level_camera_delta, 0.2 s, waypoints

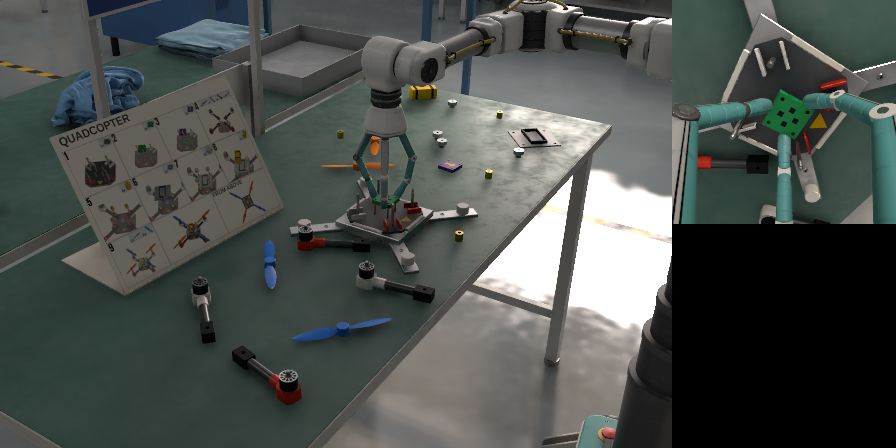R 95 756 1468, 1 100 0, 83 0 -55, 39, tips 0 -21 198, 25 15 199, -24 14 199. Base. Camera 817, 0 49 87, 100 0 0

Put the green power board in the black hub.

R500508500500500500485t500506498i484495496m516495496
